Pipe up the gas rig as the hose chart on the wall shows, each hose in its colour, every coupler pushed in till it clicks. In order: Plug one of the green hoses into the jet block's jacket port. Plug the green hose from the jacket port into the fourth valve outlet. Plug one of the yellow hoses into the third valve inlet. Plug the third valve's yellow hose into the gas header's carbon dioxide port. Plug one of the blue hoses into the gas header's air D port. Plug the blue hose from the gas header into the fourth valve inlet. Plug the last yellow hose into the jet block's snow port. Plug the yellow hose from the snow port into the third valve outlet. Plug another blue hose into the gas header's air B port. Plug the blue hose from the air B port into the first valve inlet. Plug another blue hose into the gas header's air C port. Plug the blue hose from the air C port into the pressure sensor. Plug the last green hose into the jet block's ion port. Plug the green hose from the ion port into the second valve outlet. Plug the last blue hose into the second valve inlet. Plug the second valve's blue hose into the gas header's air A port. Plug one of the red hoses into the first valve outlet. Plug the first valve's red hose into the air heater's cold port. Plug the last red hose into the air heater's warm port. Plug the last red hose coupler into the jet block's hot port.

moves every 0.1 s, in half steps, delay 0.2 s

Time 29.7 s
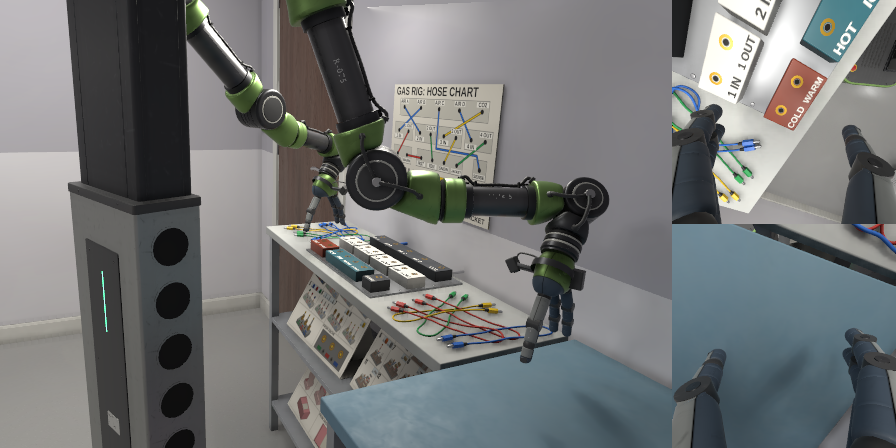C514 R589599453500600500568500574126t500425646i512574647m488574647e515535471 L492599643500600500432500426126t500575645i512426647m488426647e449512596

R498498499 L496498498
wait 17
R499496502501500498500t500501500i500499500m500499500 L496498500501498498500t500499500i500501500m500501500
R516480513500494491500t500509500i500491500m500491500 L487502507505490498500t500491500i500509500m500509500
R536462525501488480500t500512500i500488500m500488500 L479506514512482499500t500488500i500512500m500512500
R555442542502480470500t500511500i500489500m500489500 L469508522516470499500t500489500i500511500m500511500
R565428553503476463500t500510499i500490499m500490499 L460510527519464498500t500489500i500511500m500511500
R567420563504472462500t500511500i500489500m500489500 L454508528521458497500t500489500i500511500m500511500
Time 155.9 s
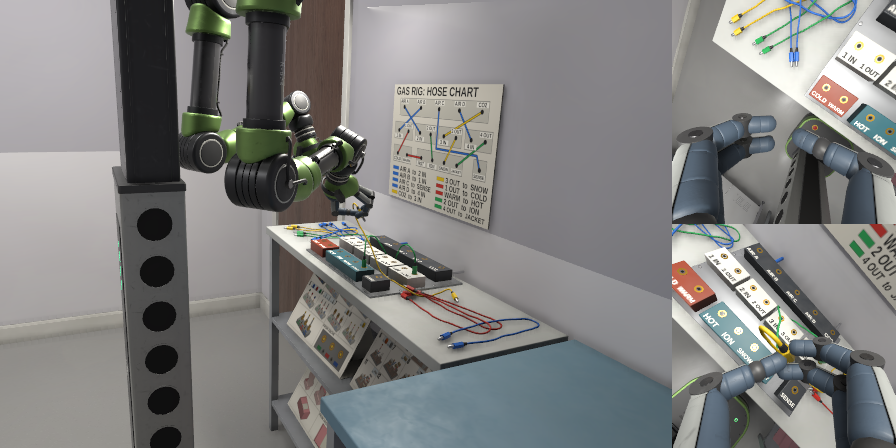C514 R516579587548573549588463470000t500494628i512513631m488500627e467539477 L475569642488595528578527443016t500517629i512484631m488484631e414539574

R558552532538536544500
R560568528539530547500
R556584526537524546500
R543584522528518537500
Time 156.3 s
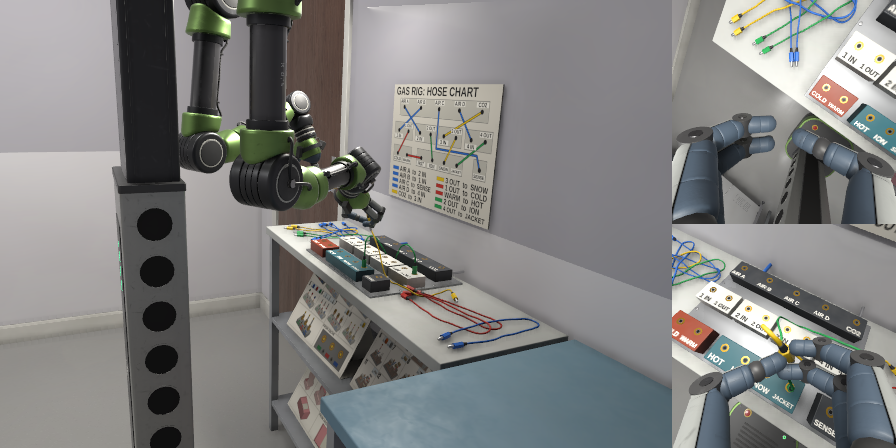C514 R524587594542573554584492446000t500494628i512513631m488500627e468540481 L475569642488595528578527443016t500517629i512484631m488484631e415539574

R529574515519514525500t500512494
R514548507511508514500t500516487i500481489
Rt500515489i500483491m500494496
Rt500512492i500485493m500496498
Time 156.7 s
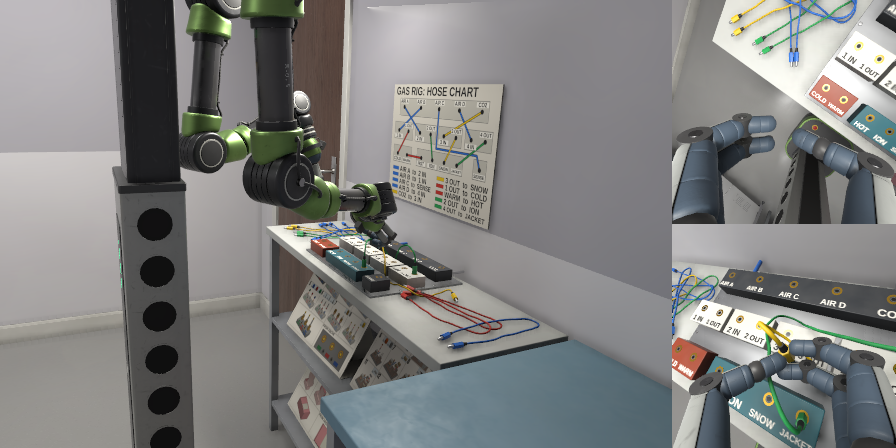C514 R531601598533572562576519438000t500494628i512513631m488500627e473540489 L475569642488595528578527443016t500517629i512484631m488484631e414539574

Rt500508495i500488494m500499499
Rt500506496i500488495m500499500
Rt500507496m500499499
Rm500499499
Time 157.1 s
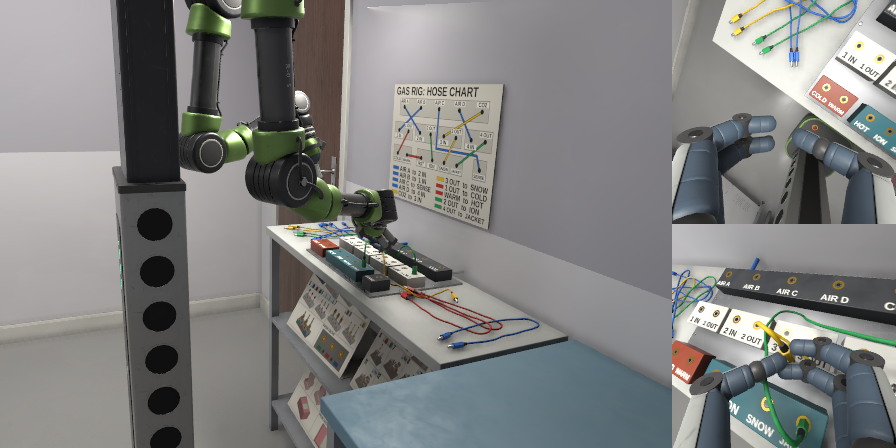C514 R531602598532571562576520438000t500494628i512514632m488500628e474540489 L475569642488595528578527443016t500517629i512484631m488484631e414539574

hold
hold
hold
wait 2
R505494507
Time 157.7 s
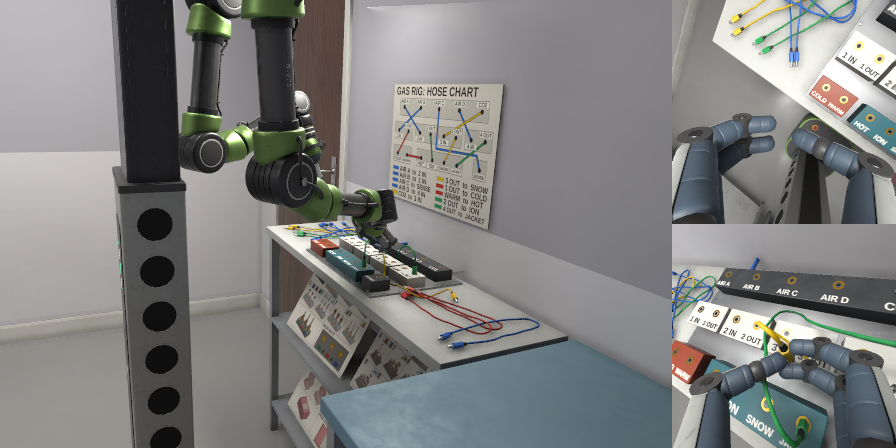C514 R531602598532572562576520438000t500494628i512513633m488501628e474540489 L475569642488595528578527443016t500517629i512484631m488484631e414539574

R511486517
R519480528
R526478533
R529480535
R533484537
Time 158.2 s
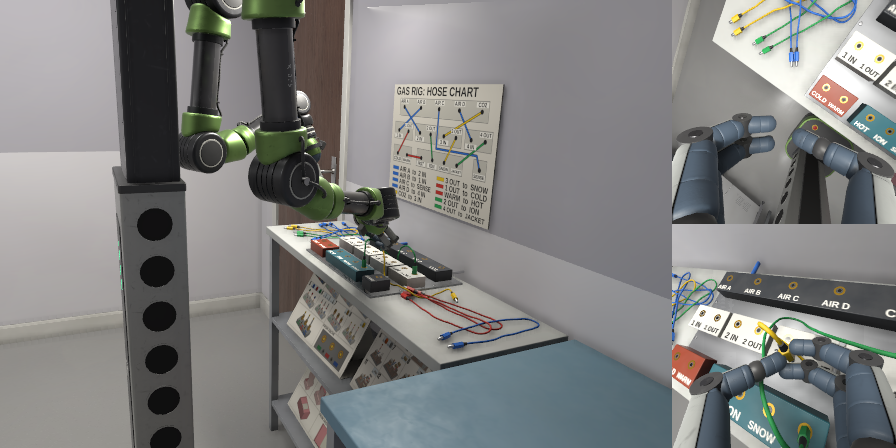C514 R533601601532571562576520438000t500494628i512513633m488501628e475540491 L475569642488595528578527443016t500517629i512484631m488484631e414539574

R533496537
R527506534
R511522522
R492532507
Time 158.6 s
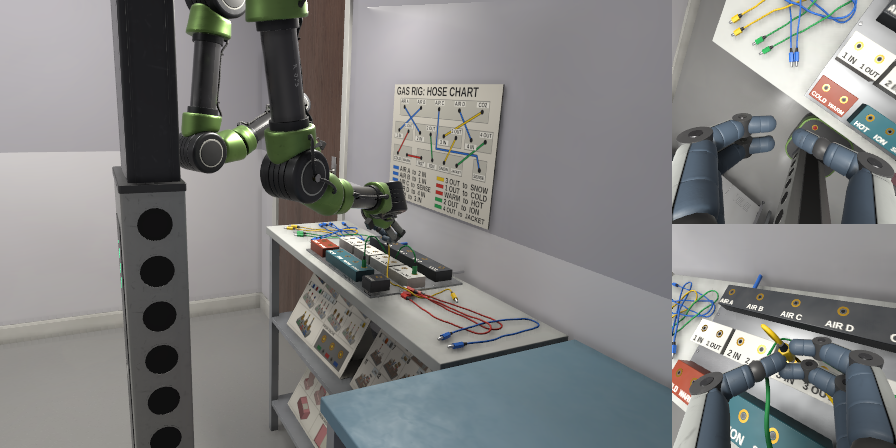C514 R538598608532572562576520438000t500494628i512513633m488501628e482538499 L475569642488595528578527443016t500517629i512484631m488484631e414539574

R479532494
R477526488
R483514489
hold
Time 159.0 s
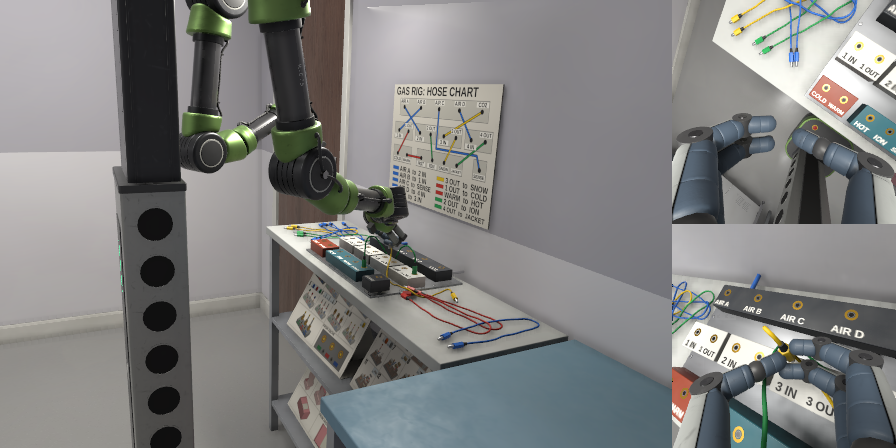C514 R538603609532572562576520438000t500494628i512513633m488501628e482538500 L475569642488595528578527443016t500517629i512484631m488484631e414539574

R495502497
hold
hold
hold
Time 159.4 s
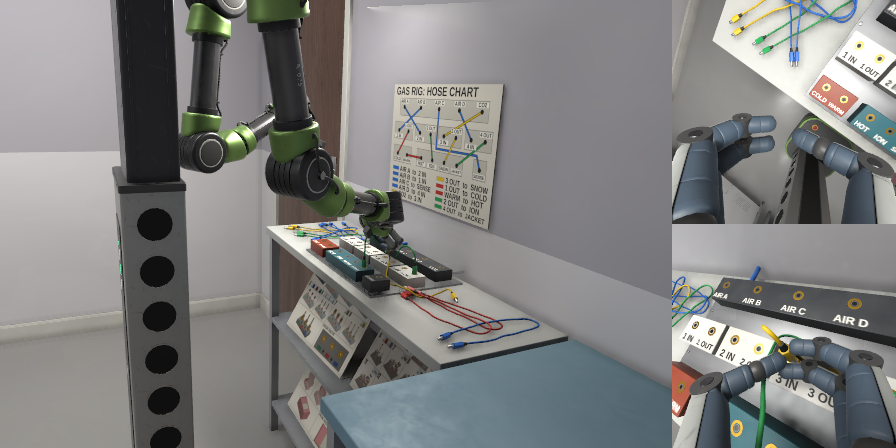C514 R536605608532572562576520438000t500494628i512513633m488501628e481538499 L475569642488595528578527443016t500517629i512484631m488484631e414539574

hold
R499504497
R499512497
R500516500
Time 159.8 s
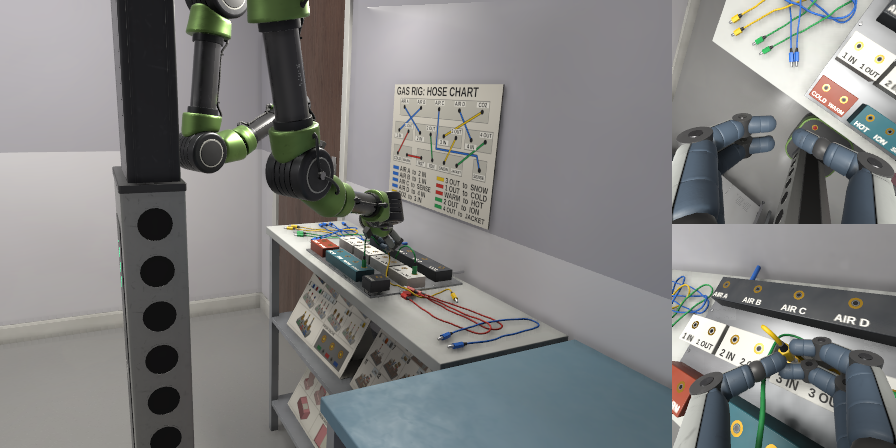C514 R536605608532572562576520438000t500494628i512513633m488501628e481538499 L475569642488595528578527443016t500517629i512484631m488484631e414539574

R500514500
R497512501
R498510499
R496508498
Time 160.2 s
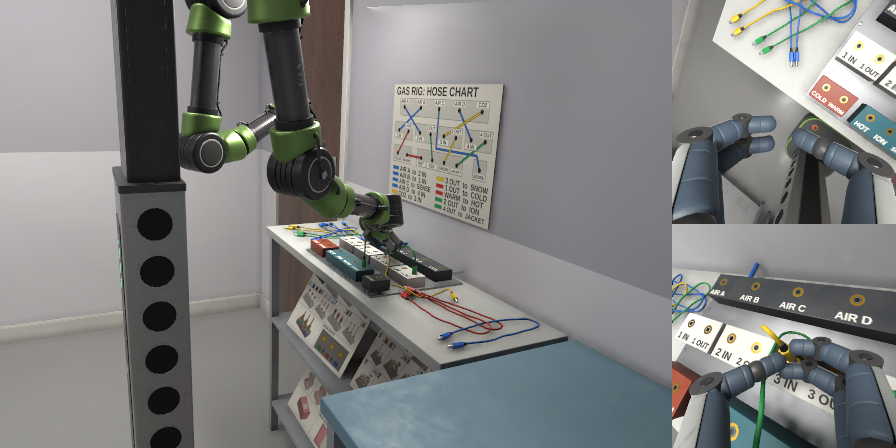C514 R536607609532572562576520438000t500494628i512513633m488501628e482538500 L475569642488595528578527443016t500517629i512484631m488484631e414539574

R496508495
R493506492t500508495i500488494m500497499
R493506487
Rt500510493i500486492m500496498
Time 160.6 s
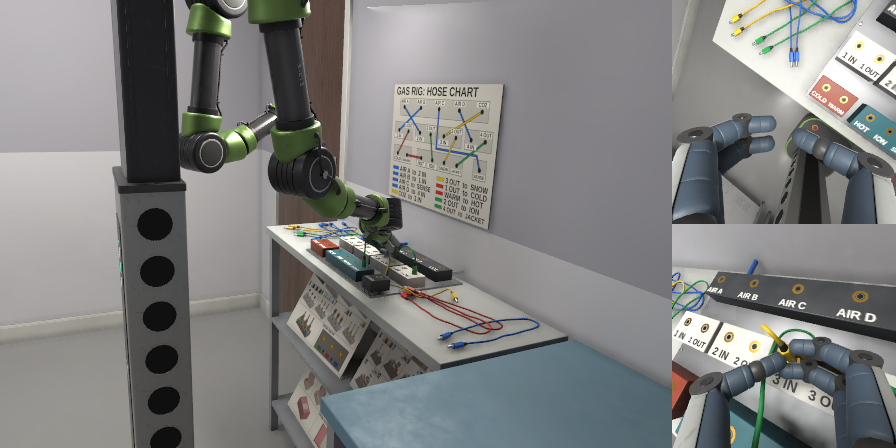C514 R536609609532571562576520438000t500494628i512513633m488501628e483538501 L475569642488595528578527443016t500517629i512484631m488484631e414539574

Rt500512491i500485491m500495496
Rt500514490i500483490m500494496
Rt500515488i500482489m500493495
Rt500517487i500480488m500492495
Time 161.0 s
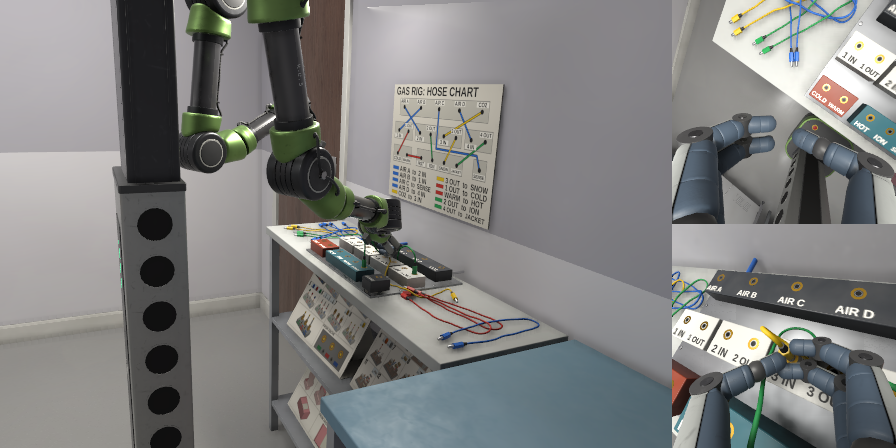C514 R536609608532571562576520438000t500494628i512513633m488500628e482538500 L475569642488595528578527443016t500517629i512484631m488484631e414539574

hold
R495504493
R493506492
R492510489
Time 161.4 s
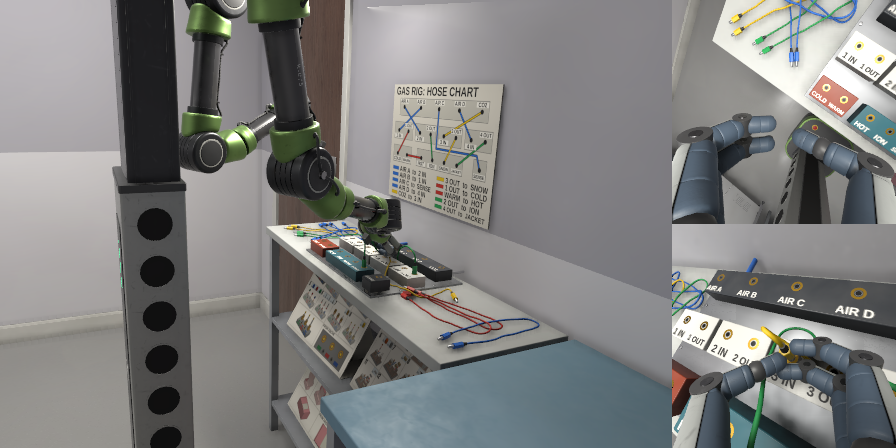C514 R536609608533571562576520438000t500494628i512514633m488499627e482538500 L475569642488595528578527443016t500517629i512484631m488484631e414539574

R492512489499500502500
R492512489
R493512492
R496508495
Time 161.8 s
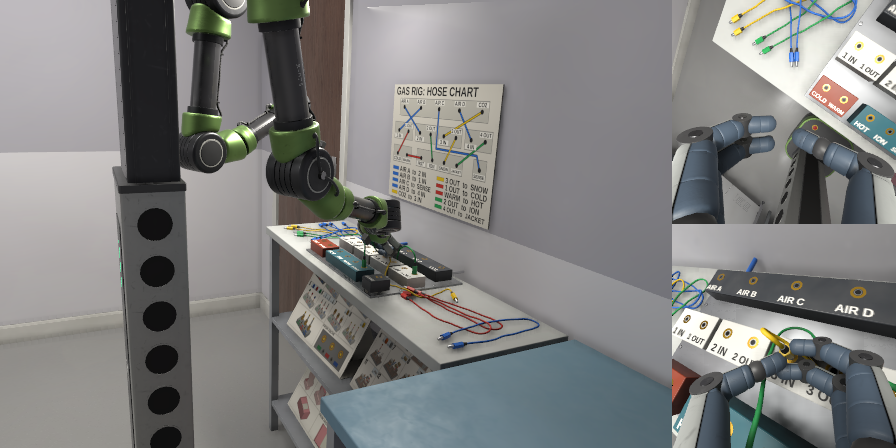C514 R535610607533571562576520438000t500494628i512514633m488499627e482538499 L475569642488595528578527443016t500517629i512484631m488484631e414539574

hold
hold
hold
R496502495m500493495
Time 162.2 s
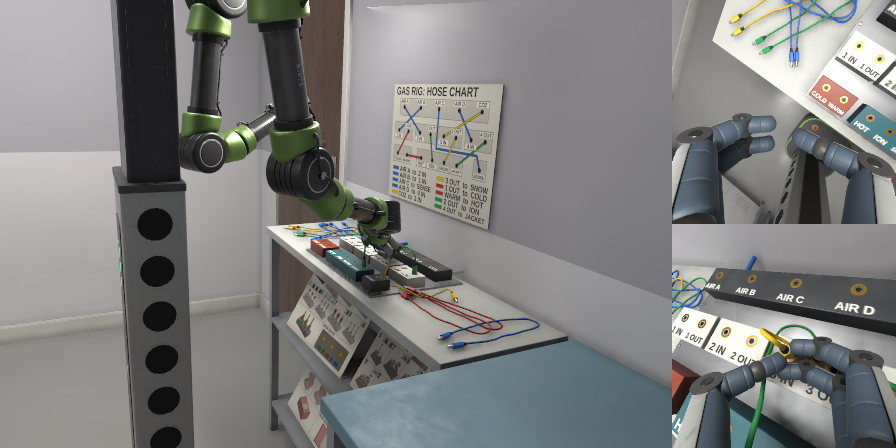C514 R535610607533571562576520438000t500494628i512514633m488499627e482538500 L475569642488595528578527443016t500517629i512484631m488484631e414539574

R497500496t500510492i500485491m500498498
R498498499t500499498i500494495m500508501
R498496499t500491501i500500497m500515503
R500488500t500489502i500502498m500514503
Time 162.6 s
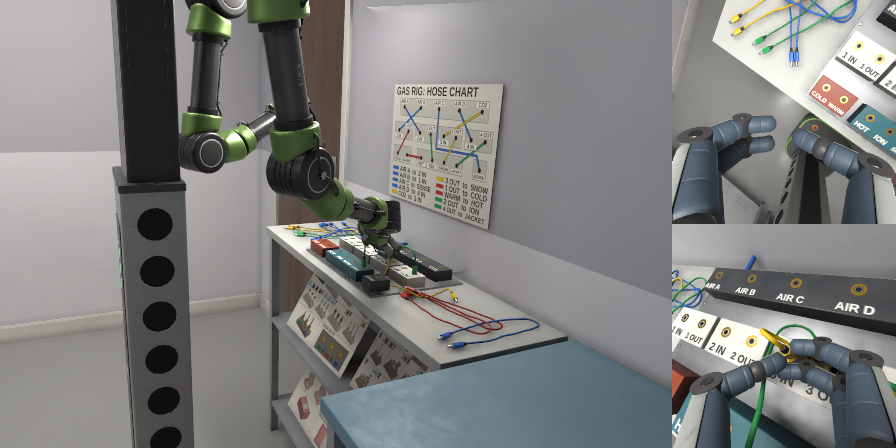C514 R536610607532571562576520438000t500494628i512514633m488499627e482538500 L475569642488595528578527443016t500517629i512484631m488484631e414539574

R502478501t500490503m500510503
R502480501t500495502
Rt500499501
R500494500t500501500
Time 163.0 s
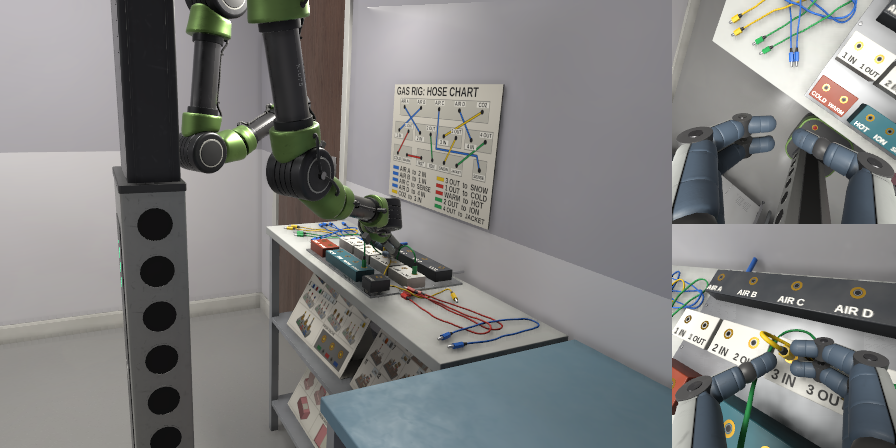C514 R536608607532572562576520438014t500483630i512515631m488513630e482538499 L475569642488595528578527443016t500517629i512484631m488484631e414539574

hold
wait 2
R500498500t500506500i500495500m500495500
R499500502
Rt500506500i500495500m500495500
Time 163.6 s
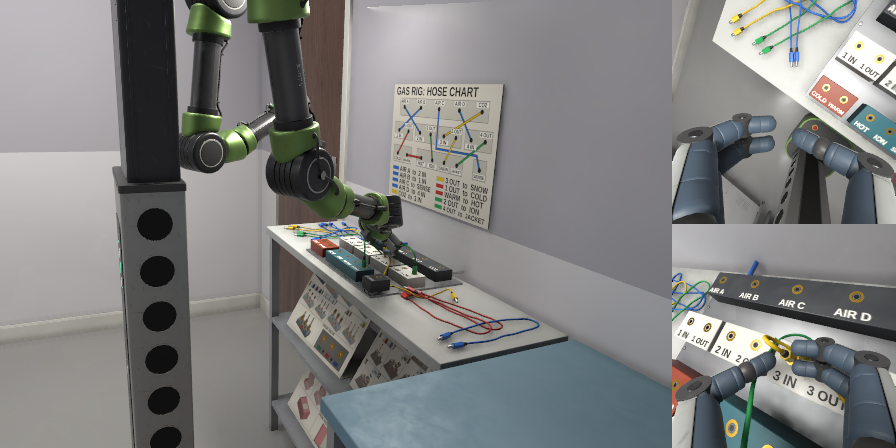C514 R536607608532572562575520438014t500484630i512515631m488514631e482538499 L475569642488595528578527443016t500517629i512484631m488484631e414539574

Rt500506500i500495500m500501500
Rt500506500i500495500m500501500
Rt500503500i500495500
R501502498t500504497i500497498m500496499
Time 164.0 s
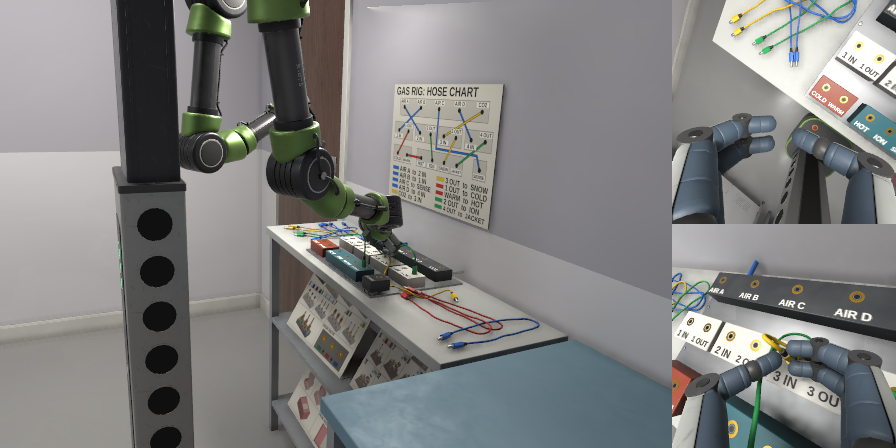C514 R536607608532572562575520438003t500490630i512510631m488511631e482538500 L475569642488595528578527443016t500517629i512484631m488484631e414539574

R502508496t500504497i500496498m500495499
R503512495
R503516495
R503520495
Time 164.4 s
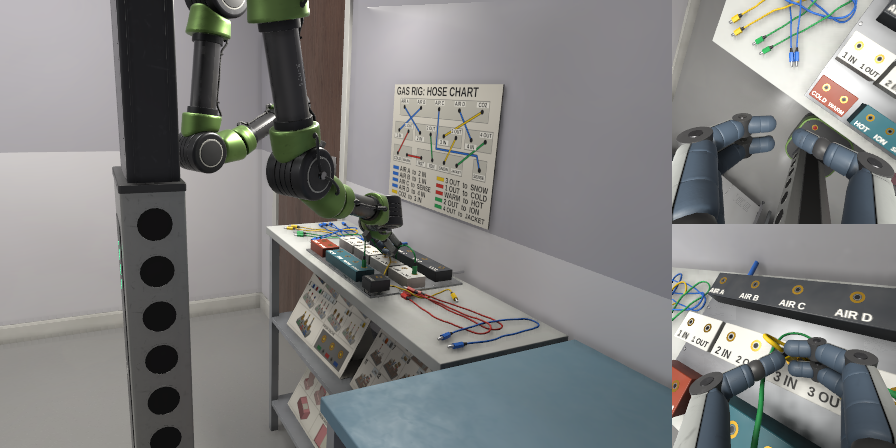C514 R536607608532572562575520438000t500493629i512509631m488509630e482538500 L475569642488595528578527443016t500517629i512484631m488484631e414539574

R503522495
R501522494
R500522491
R499522493
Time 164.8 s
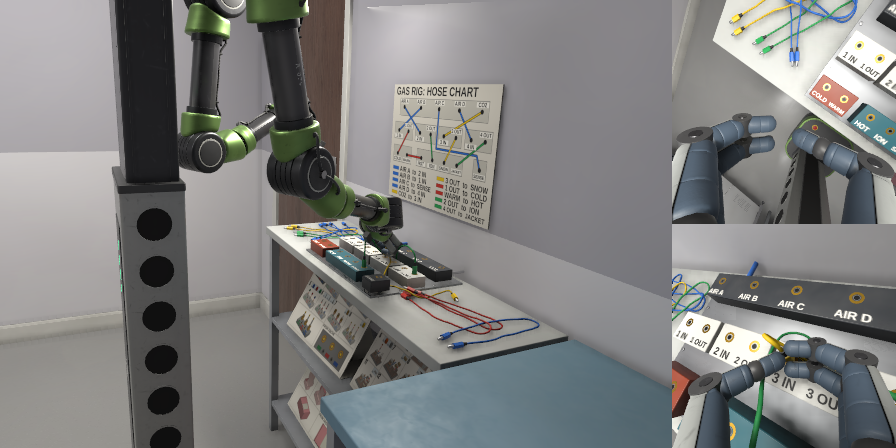C514 R537608608532571563576520438000t500492629i512508631m488507629e483538500 L474569642488595528578526443016t500517629i512484631m488484631e414538574

hold
R500520496
hold
hold
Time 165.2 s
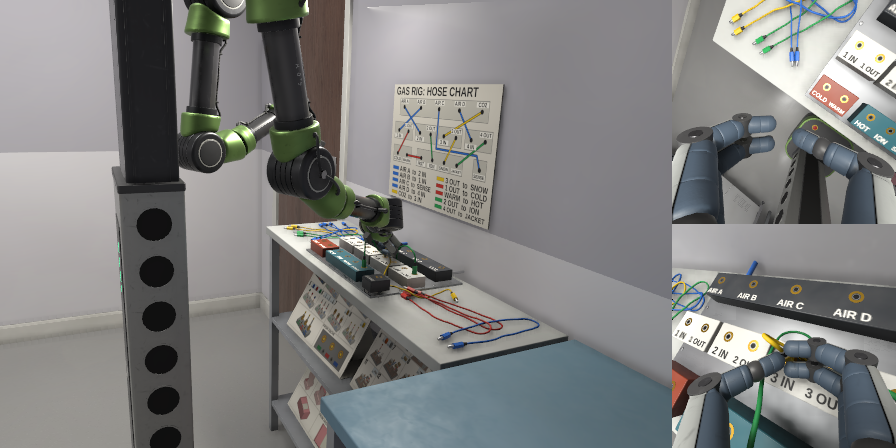C514 R537608608532571563576520438000t500492628i512508630m488506629e483538500 L474569642488595528578526443016t500517629i512484631m488484631e414539574

hold
R501514494
R499512493
R499516493
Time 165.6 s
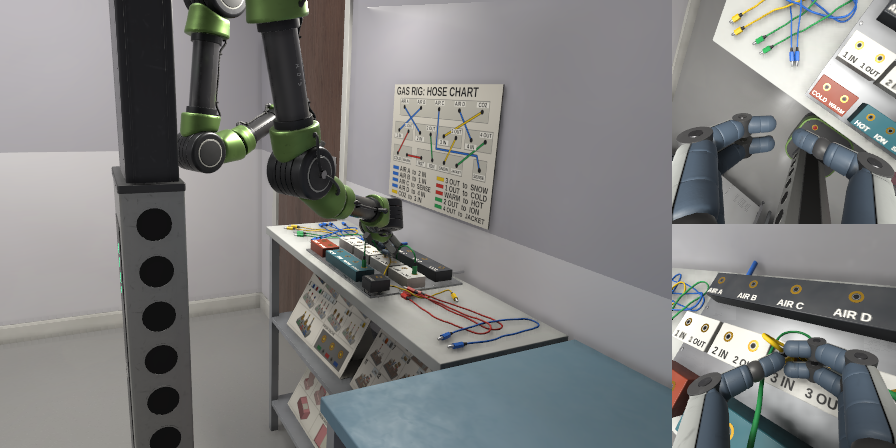C514 R537608608532571563576520438000t500492628i512508630m488506629e483538500 L474569642488595528578526443016t500517629i512484631m488484631e414539574

R499520493
R499522493
hold
hold
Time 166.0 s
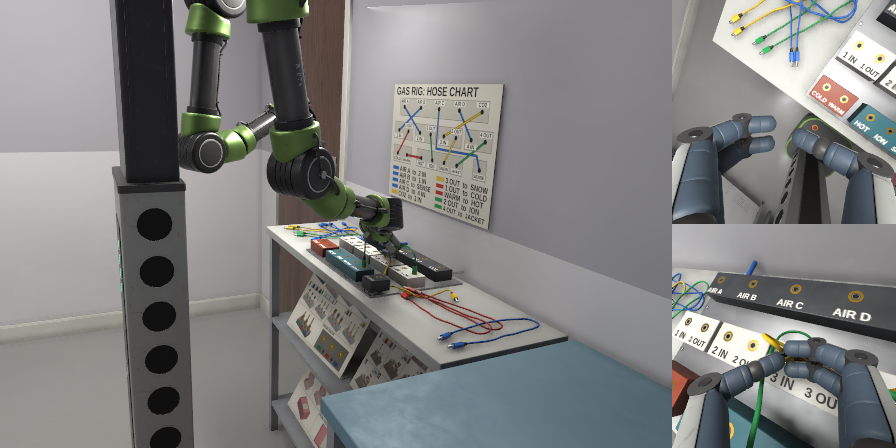C514 R537608608532571563576520438000t500492628i512508630m488506629e482538500 L474569642488595528578527443016t500517629i512484631m488484631e415539574

hold
hold
hold
R499506497i500497499
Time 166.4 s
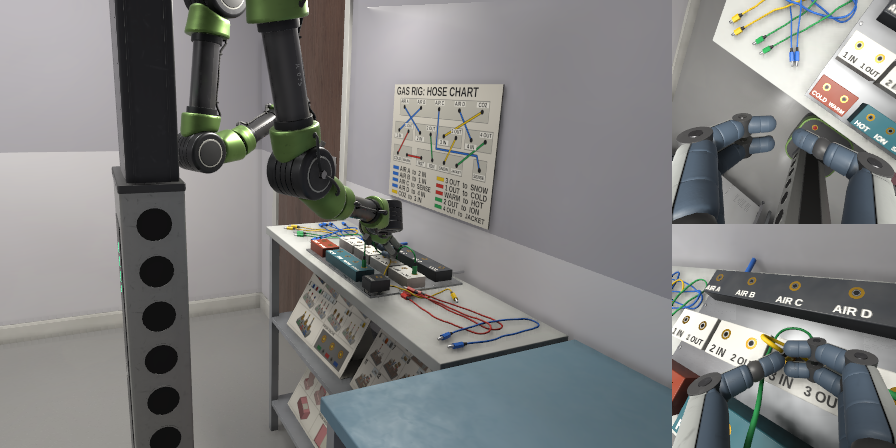C514 R536609607532571563576520438000t500492629i512508630m488507629e482538500 L474569642488595528578527443016t500517629i512484631m488484631e415539574

R495500497t500501499i500500499m500503500
R495496497t500495500i500504500m500506501
R495492497t500491501i500507500m500509501 L502496496500502500500
R495482493t500491501i500507500 L508480488505512498500
R491470487 L516466477512524495500
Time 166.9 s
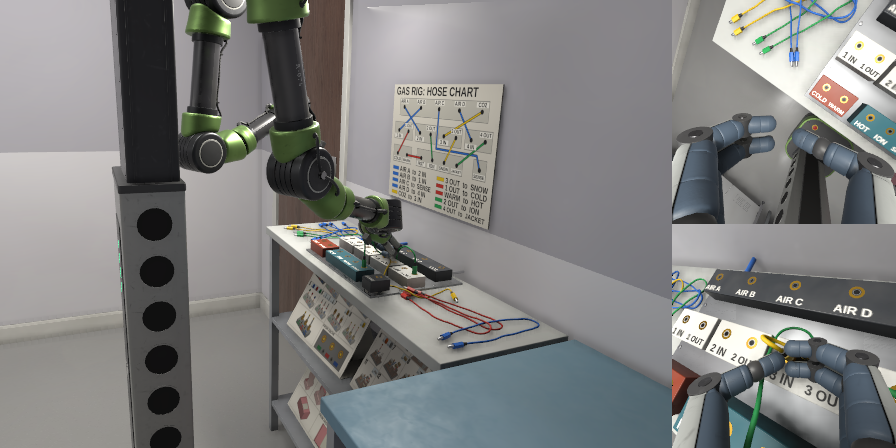C514 R536609607532572562575520438001t500492628i512510630m488509630e482538500 L475569642488595528578527443016t500517629i512484631m488484631e415539574

R486454470i500502500 L528466463521540490500
R483440451499502502500 L537476454524550488500
R484428427497504505500 L544492448527558487500
R492422406494506508500 L547500448530560486500
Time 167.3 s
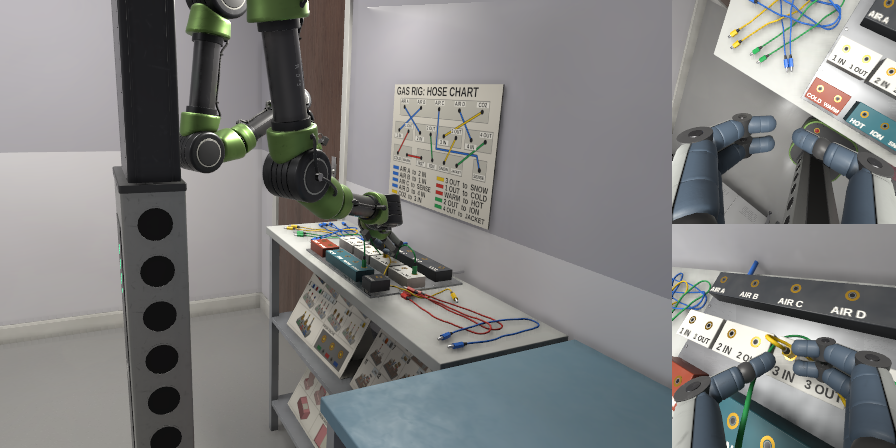C514 R535605606532572562575520438016t500483630i512516630m488516631e480539497 L478565640493594534572528436016t500517629i512484631m488484631e413538574

R504428390488510510500 L549506449530560486500
R516440380485514512500 L546510449530560486500
R526456374478518516500 L546514449530560486500
R532468371477520519500 L545514451530562486500
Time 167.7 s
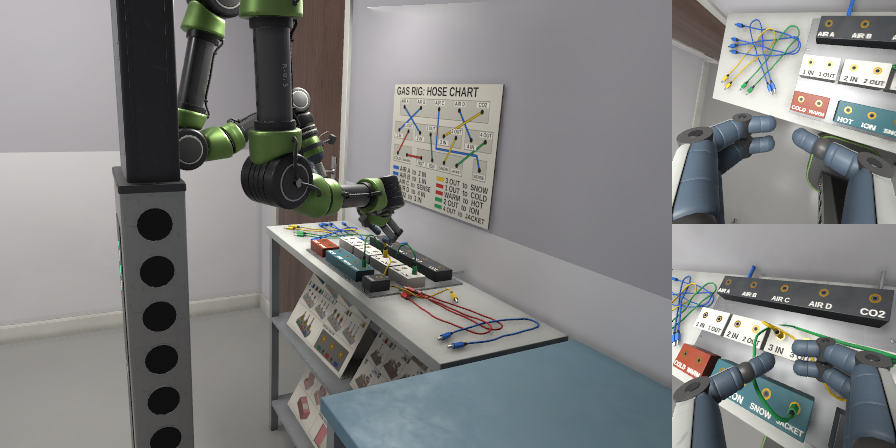C514 R534592589531576558572521434016t500483630i512516630m488516631e469540484 L487564631516586549547537420016t500517629i512484631m488484631e401535570

R536478368474524520500 L545514451530562486500
R537486366474526520500 L544514453530562486500
R537490366473526522500 L544514453530560486500
R537494366475528523500 L546514454532560485500
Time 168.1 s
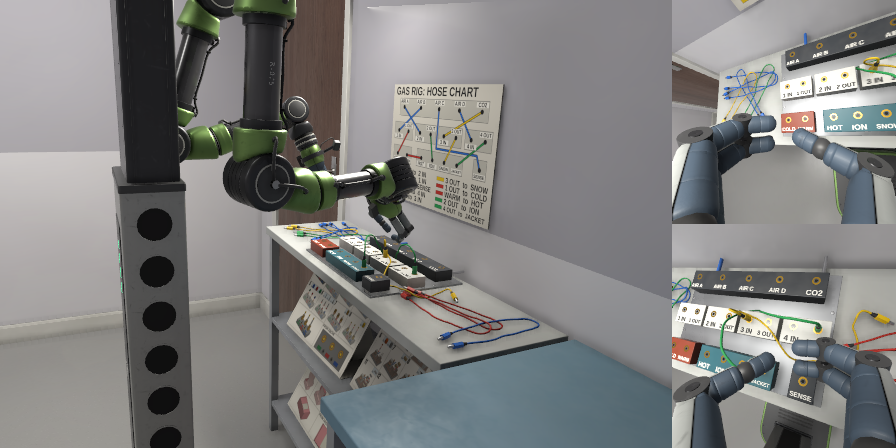C514 R538587571529584546564520425016t500483630i512516630m488516631e464539481 L494566624537576553524547415016t500517629i512484631m488484631e394534570

R539496367474528525500 L546514454532560485500
R539498367473530527500 L546514454532560485500
R541498366473530527500 L545514456531560487500
R541500366472532528500 L545514456531560487500
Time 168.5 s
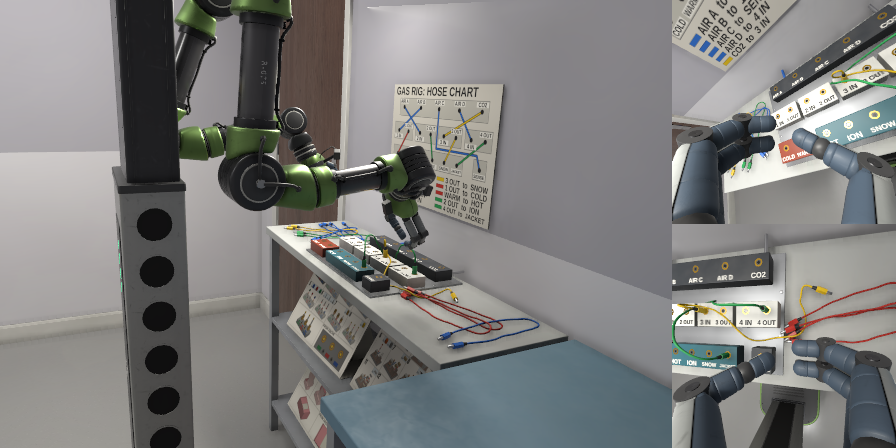C514 R544586549523592530549516414016t500483630i512516630m488516631e461539481 L502568616560563549500561421016t500517629i512484631m488484631e389532572

R541502366473532531500 L547514457531560487500
R541504366473534531500 L547514457531560487500
R541506366472534533500 L547514457532558485500
R541508366473536536500 L547514457534558486500
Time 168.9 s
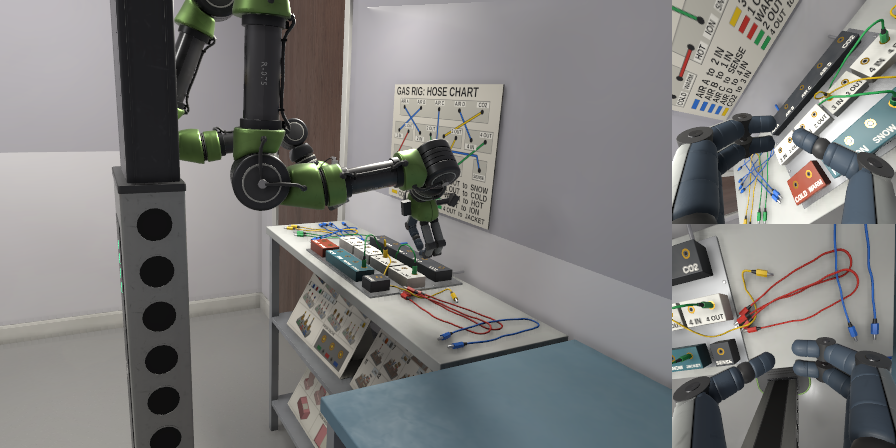C514 R550586527512598513532509406016t500483630i512516630m488516631e465540485 L511570609579550535481575437016t500517629i512484631m488484631e388532574

R541512366471536539500 L547514457534558486500
R539514370473536540500 L547514457534560486500
R534514394475530536500 L549512457534558486500
R524514422479522532500 L549512457534558486500
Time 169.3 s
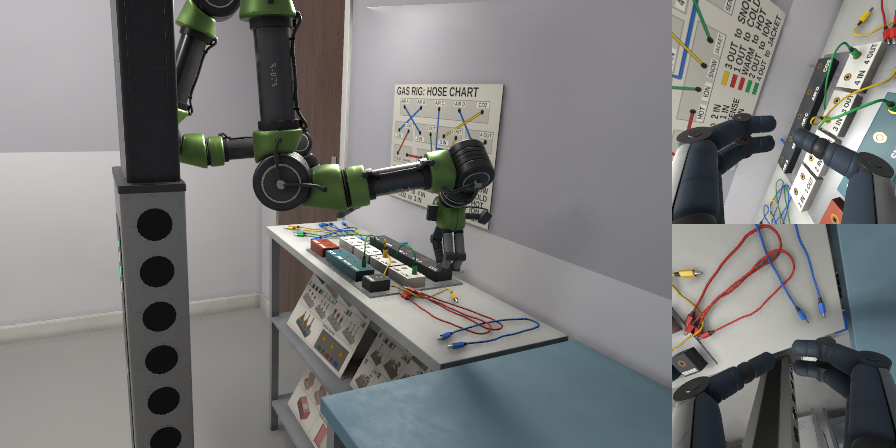C514 R556587505493600498511499401016t500483630i512516630m488516631e477540486 L519573601591539515470587461016t500517629i512484631m488484631e391533576

R514510455486512522500 L549512457536558487500
L548514459536558487500
L548512459536558487500
L548512459536558487500
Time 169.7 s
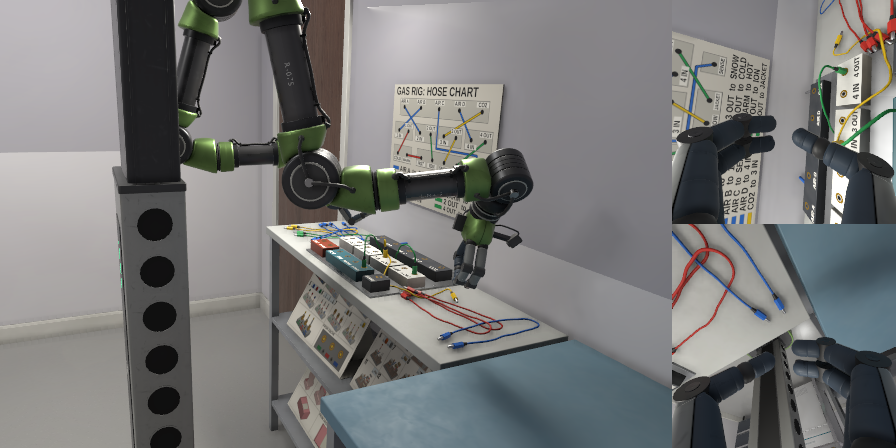C514 R561590490473596489498488401016t500483630i512516630m488516631e489538484 L528575594595531491468594489016t500517629i512484631m488484631e397535579

L549512457536558487500
L550512458536556487500
L550514458536556487500
L550514458536556487500
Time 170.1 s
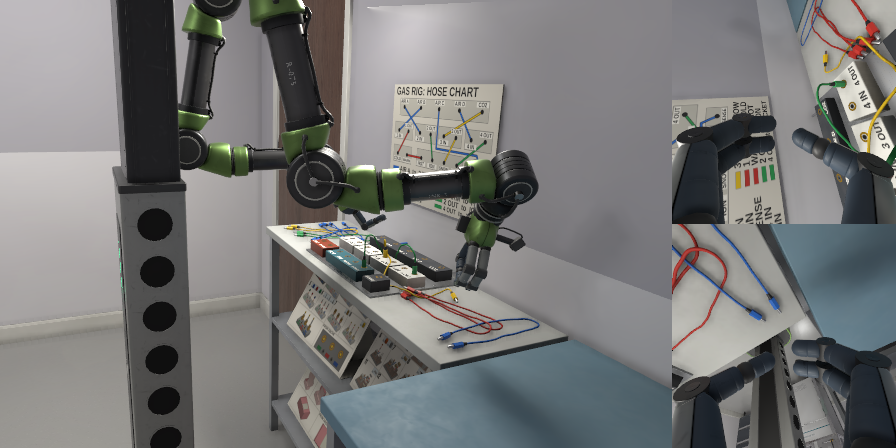C514 R561590489472595488498487401016t500483630i512516630m488516631e490538484 L536577586590528466477596518016t500517629i512484631m488484631e406538581

L550514458537556485500
L550512458539556486500
L550514458539556486500
L551514457539556486500
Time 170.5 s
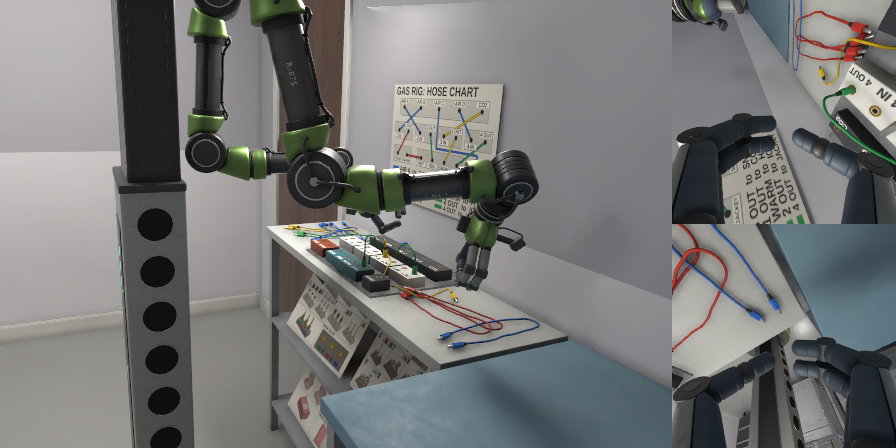C514 R561590489472595488498487401016t500483630i512516630m488516631e490538484 L544579579578531445494591542016t500517629i512484631m488484631e417540584

L551516457539556486500
L551514457539556486500
L551516457539554486500
L551516457537554485500
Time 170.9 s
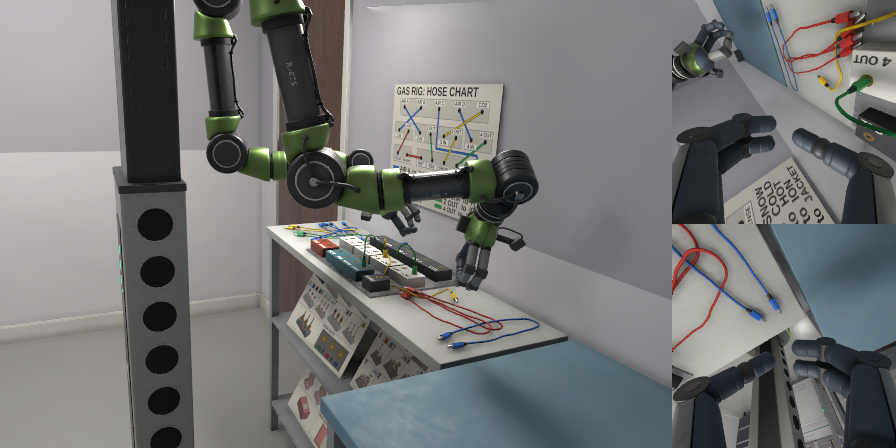C514 R561590489472595488498487401016t500483630i512516630m488516631e490538484 L553582572561539430518579559016t500517629i512484631m488484631e431540587

L550518456538554483500
L550520456539554484500
L550522454539554484500
L552526455539554484500
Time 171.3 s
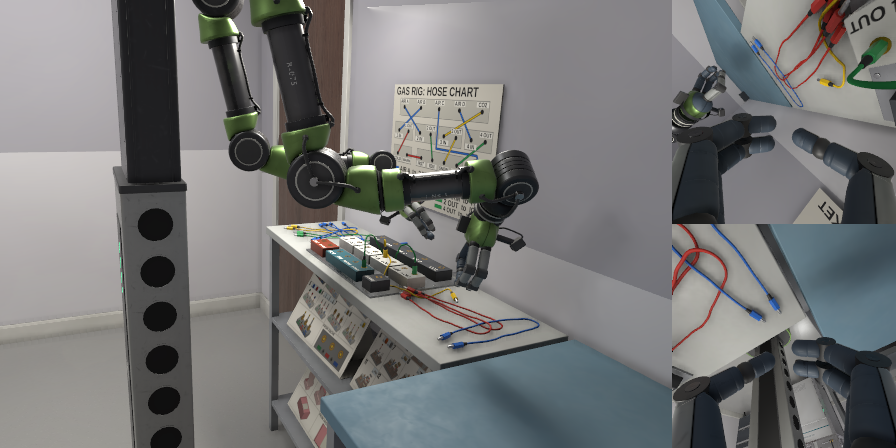C514 R561590489472595488498487401016t500483630i512516630m488516631e490538484 L562586563539552424547560565016t500517629i512484631m488484631e448537588

L550532454540554482500
L549538457539552482500
L539544464532544485500
L527544473523532489500
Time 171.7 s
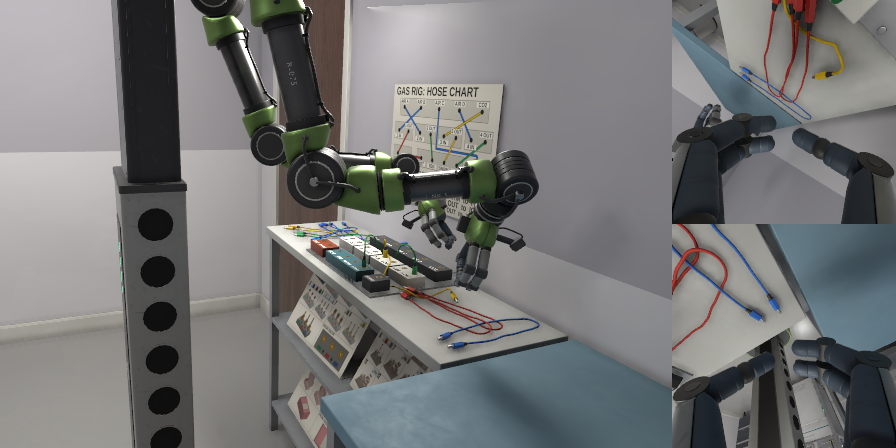C514 R561590489472595488498487401016t500483630i512516630m488516631e490538484 L570590556523564427568544559016t500517629i512484631m488484631e459533586

L514532485514518494500
hold
hold
hold
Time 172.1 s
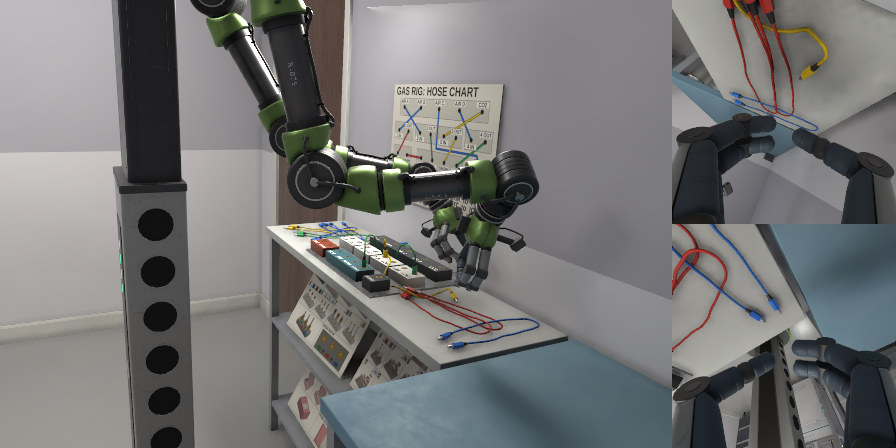C514 R561590489472595488498487401016t500483630i512516630m488516631e490538484 L575598551512574434582530549016t500517629i512484631m488484631e470528584

hold
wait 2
R499500502
hold
hold
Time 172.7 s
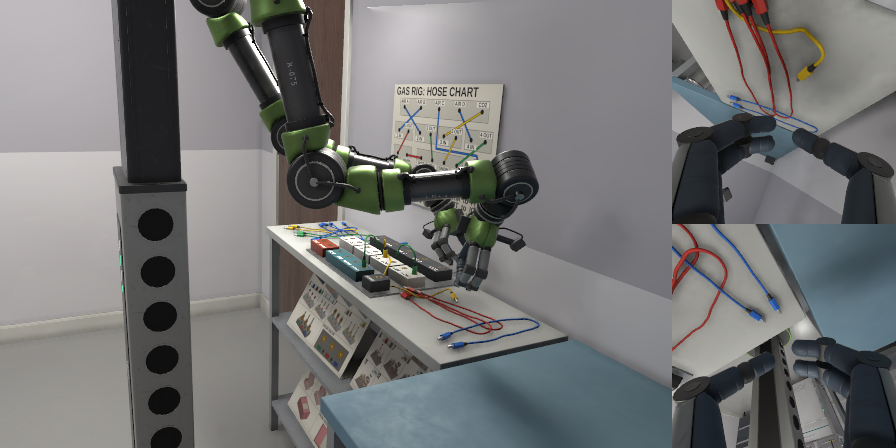C514 R561590489472595488498487401016t500483630i512516630m488516631e490538484 L576598551512574434583529548016t500517629i512484631m488484631e471528584

R496498503
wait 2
R497502501 L497504501
R497514501e502516501 L497516501e503516499
R497534501e502536501 L497534501e503534499
